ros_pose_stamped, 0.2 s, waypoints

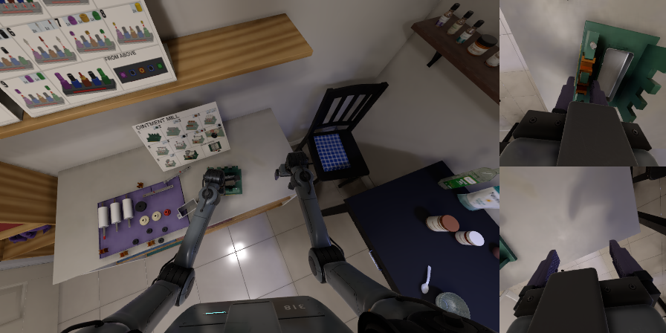R 469 -208 117, 0 0 -100, 0 -100 0, 94. L 427 126 84, 0 0 -100, 100 0 0, 31. Base. Camera 216 -3 940, 36 -2 -93, -6 -100 0
right_pose: {position: {x: 0.4685, y: -0.2080, z: 0.1168}, orientation: {x: 1.000, y: 0.000, z: 0.000, w: 0.000}}
right_gripper: {position: 0.0940}
left_pose: {position: {x: 0.4268, y: 0.1263, z: 0.0843}, orientation: {x: -0.705, y: -0.709, z: -0.001, w: 0.000}}
left_gripper: {position: 0.0311}
base: {forward: 0.0000, left: 0.0000, turn_left: 0.000}

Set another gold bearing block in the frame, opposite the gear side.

right_pose: {position: {x: 0.4687, y: -0.2077, z: 0.1170}, orientation: {x: 1.000, y: 0.000, z: 0.000, w: 0.000}}
left_pose: {position: {x: 0.4268, y: 0.1273, z: 0.1013}, orientation: {x: -0.705, y: -0.709, z: -0.001, w: 0.000}}
base: {forward: 0.0000, left: 0.0002, turn_left: 0.000}
